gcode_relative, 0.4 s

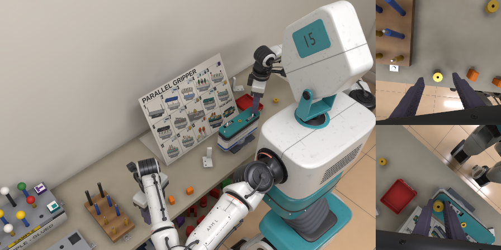R 379 -117 988, 0 0 -100, -60 80 0, 24. L 275 450 897, 0 -1 -100, 33 -94 1, 67. Base. Camera -320 747 2070, 54 -40 -74, -60 -80 0

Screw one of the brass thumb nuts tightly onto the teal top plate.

T1 G91 G1 X0.3 Y-0.5 Z-0.3 A-0.2 B0.4 C-51.0 S0.0
